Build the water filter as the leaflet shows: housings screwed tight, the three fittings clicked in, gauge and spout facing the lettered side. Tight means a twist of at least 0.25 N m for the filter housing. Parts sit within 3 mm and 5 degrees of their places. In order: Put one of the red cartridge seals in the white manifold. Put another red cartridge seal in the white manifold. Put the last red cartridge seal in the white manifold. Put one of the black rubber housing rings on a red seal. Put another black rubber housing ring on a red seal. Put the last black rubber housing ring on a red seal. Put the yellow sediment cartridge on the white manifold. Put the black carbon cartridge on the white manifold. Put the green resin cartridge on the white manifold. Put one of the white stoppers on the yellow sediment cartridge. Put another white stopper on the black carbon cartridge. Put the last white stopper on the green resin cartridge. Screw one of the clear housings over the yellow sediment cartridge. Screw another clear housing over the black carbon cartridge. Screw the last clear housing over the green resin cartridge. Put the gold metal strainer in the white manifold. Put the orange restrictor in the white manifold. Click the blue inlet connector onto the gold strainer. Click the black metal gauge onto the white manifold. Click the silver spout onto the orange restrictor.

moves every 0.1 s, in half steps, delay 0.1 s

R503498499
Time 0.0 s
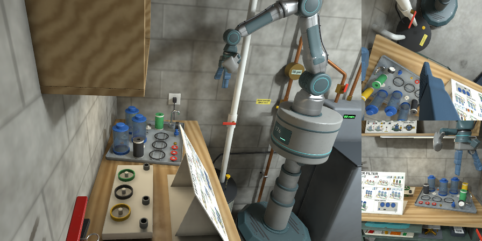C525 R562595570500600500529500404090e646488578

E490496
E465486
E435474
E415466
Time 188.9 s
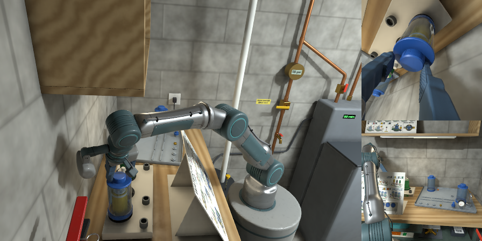C525 R450631414474590536417498444053e546586443

R502498487500450500500
R505496476498420496500
R513498471497398492500
R519498476496390488500
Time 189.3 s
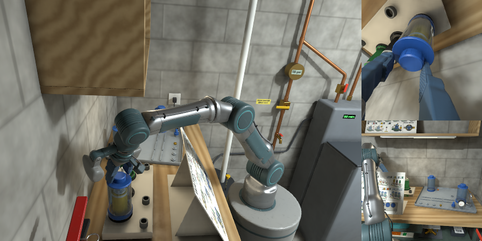C525 R450631411463590521449499414053e555576451

R527498483498388486500
R530498487501390485500
R532498494504390486500
R532498502505390487500
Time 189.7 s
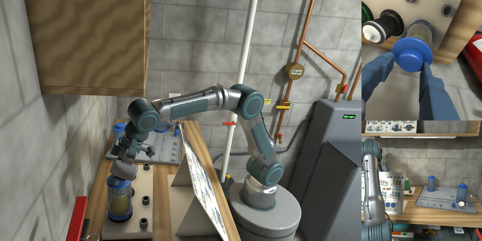C525 R456632407468594491530501404053e560571459

R531498509507388488500
R528498515510386490500
R526498520513386491500
R520498528515386494500
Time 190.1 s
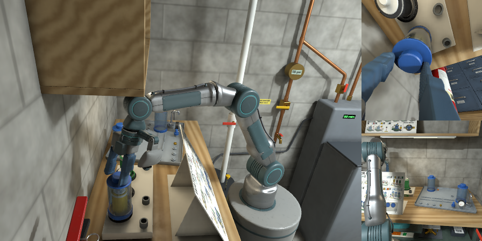C525 R462632409490597478592501460053e554574461

R515498529514386498500
R509498533514386501500
R502498534514386504500
R493498531512386507500
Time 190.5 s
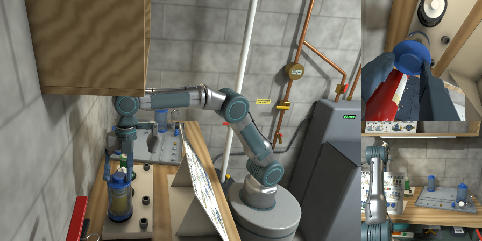C525 R464632415506599487590500544053e546580459

R487498528511386509500
R482498521509392511500
R482500512506404513500
R485502506504428511500
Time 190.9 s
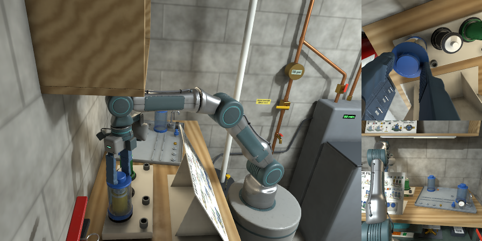C525 R460632421504600499528500596053e544582457

R492498502504464507500
hold
hold
hold
